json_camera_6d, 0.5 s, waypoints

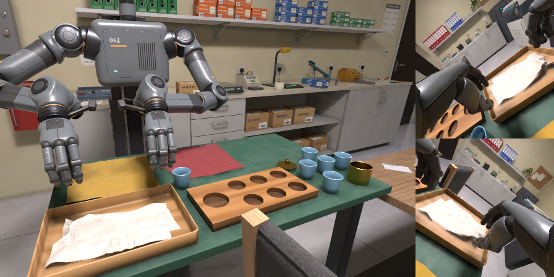R -299 82 545, 15 98 14, 45 6 -89, 34, tips 17 22 123, 26 72 125, 6 72 125, -15 72 121. L -132 61 619, 4 100 9, -35 -7 94, 34, tips 17 -21 123, 26 -71 124, 6 -72 124, -15 -73 121. Base. Camera 381, 1 -94 -34
{"right": {"position": [-0.299, 0.082, 0.545], "rotation": [0.882, -0.196, 0.429, 0.447, 0.060, -0.892], "gripper": 0.034, "thumb": [0.017, 0.022, 0.123], "index": [0.026, 0.072, 0.125], "middle": [0.006, 0.072, 0.125], "ring": [-0.015, 0.072, 0.121]}, "left": {"position": [-0.132, 0.061, 0.619], "rotation": [-0.937, 0.066, -0.342, -0.347, -0.071, 0.935], "gripper": 0.034, "thumb": [0.017, -0.021, 0.123], "index": [0.026, -0.071, 0.124], "middle": [0.006, -0.072, 0.124], "ring": [-0.015, -0.073, 0.121]}, "base": [0.000, 0.000, 0.000]}

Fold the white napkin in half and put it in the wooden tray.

{"right": {"position": [-0.289, 0.085, 0.541], "rotation": [0.882, -0.196, 0.429, 0.447, 0.061, -0.892], "gripper": 0.022, "thumb": [0.017, 0.028, 0.123], "index": [0.025, 0.066, 0.125], "middle": [0.006, 0.066, 0.125], "ring": [-0.015, 0.067, 0.121]}, "left": {"position": [-0.122, 0.059, 0.628], "rotation": [-0.937, 0.067, -0.342, -0.347, -0.071, 0.935], "gripper": 0.043, "thumb": [0.017, -0.016, 0.123], "index": [0.027, -0.076, 0.124], "middle": [0.006, -0.077, 0.124], "ring": [-0.015, -0.078, 0.121]}, "base": [0.000, 0.000, 0.000]}
